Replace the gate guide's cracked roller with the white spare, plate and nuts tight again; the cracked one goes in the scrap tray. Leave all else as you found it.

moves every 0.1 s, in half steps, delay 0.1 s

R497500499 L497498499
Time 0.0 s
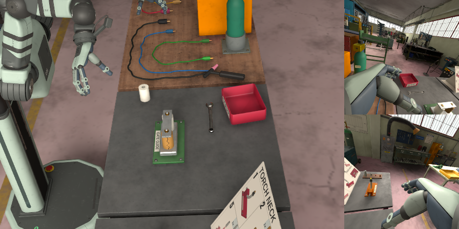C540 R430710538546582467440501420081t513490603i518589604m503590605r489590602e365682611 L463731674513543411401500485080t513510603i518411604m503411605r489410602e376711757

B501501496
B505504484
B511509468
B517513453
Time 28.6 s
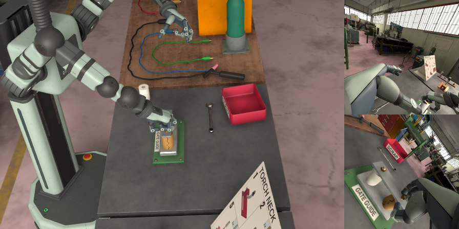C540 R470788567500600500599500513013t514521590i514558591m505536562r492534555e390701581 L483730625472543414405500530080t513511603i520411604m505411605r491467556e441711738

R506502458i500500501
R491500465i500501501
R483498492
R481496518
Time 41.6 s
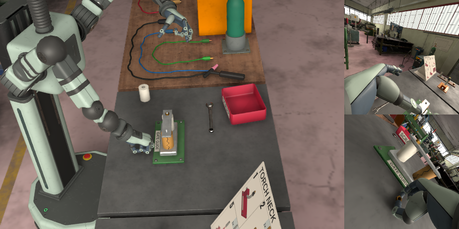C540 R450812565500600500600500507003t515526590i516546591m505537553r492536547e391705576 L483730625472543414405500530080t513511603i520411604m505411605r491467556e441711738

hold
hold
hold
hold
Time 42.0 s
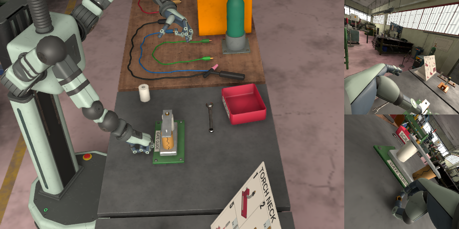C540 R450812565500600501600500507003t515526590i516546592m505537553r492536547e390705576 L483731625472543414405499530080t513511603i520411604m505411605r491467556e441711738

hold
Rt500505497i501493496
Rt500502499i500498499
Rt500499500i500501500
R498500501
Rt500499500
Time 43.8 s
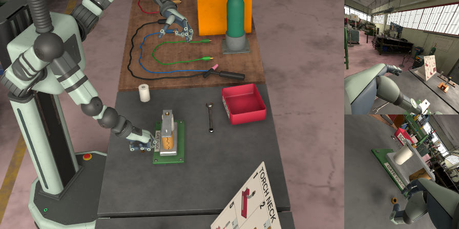C540 R450805565499600500600501509017t514519591i514560592m505537562r492534555e386699579 L483731625472543414405499530080t513511603i520411604m505411605r491467556e441711738

R503396505500490500500t500502500
R513400513500488500500
R536424533500488500500
R557452554500488500500
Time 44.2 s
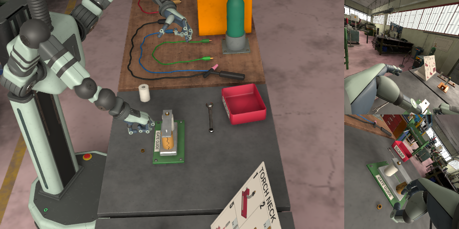C540 R452784567500600500599500517014t514521591i514559592m505537562r492534555e378692585 L483730625472543414405500530080t513511603i520411604m505411605r491467556e441711738

R571478568500488500500
R575496570500488500500
R565516562502490499500
R552530550502492499500
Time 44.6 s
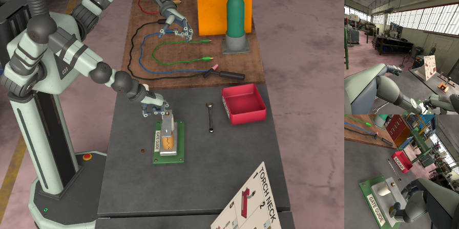C540 R468780582499600500597501526014t514521591i514559592m505537562r492534555e388696590 L483731625472543414405499530080t513511603i520411604m505411605r491467556e441711738

R529534529
R508530509
R497522499
R496512498
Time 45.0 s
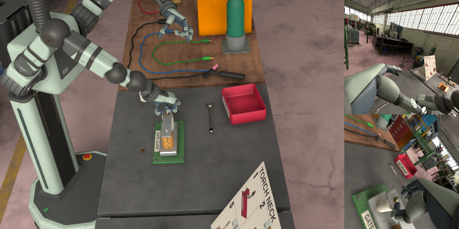C540 R473787587499600500596501528014t514521591i514559592m505537562r492534555e393700591 L483731625472543414405499530080t513511603i520411604m505411605r491467556e441711738

R497506499
hold
Ri500499500
hold
hold
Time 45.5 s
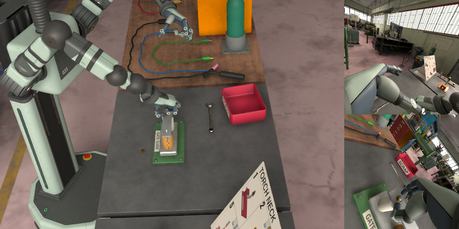C540 R473788587500600500596500528013t514521591i514558592m505537562r492534555e393700591 L483730625472543414405499530080t513511603i520411604m505411605r491467556e441711738

hold
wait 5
R492500481i500500499
R489500469
R483498482
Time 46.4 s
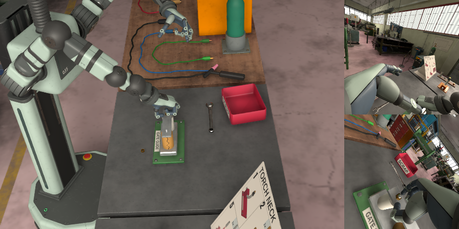C540 R472789584500600500596500528013t514521591i514558591m505537562r492534555e393700589 L483731625472543414405499530080t513511603i520411604m505411605r491467556e441711738

R479498509
R476498525i500500501
R478498532
R490500535
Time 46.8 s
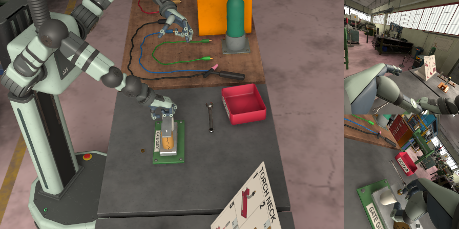C540 R469788585501600500596499527017t514521591i513564593m505537562r492534555e390698591 L483731624472543414405499530080t513511603i520411604m505411605r491467556e441711738

R504502531i501492499
R517502501i501493499
R523500473i500498499
R512500461i500501500
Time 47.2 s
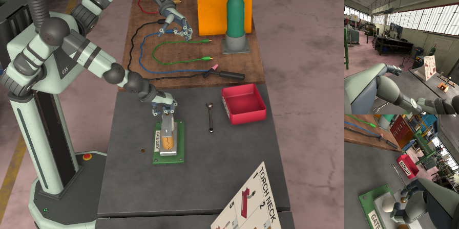C540 R472788587499600500596500528013t514521591i514556592m505537562r492534555e393700591 L483730625472543414405500530080t513511603i520411604m505411605r491467556e441711738

R497498466
R483498489
R477498513
R476500525
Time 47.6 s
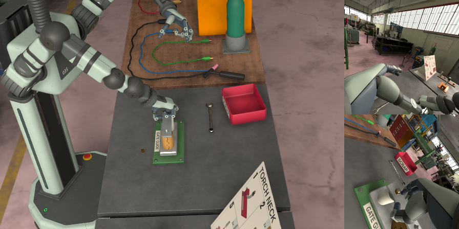C540 R470788584500600500596500528014t514521591i514558592m505537562r492534555e391699589 L483730625472543414405499530080t513511603i520411604m505411605r491467556e441711738

R479500530
R490502535
R504502528i501493498
R517502501i501494499
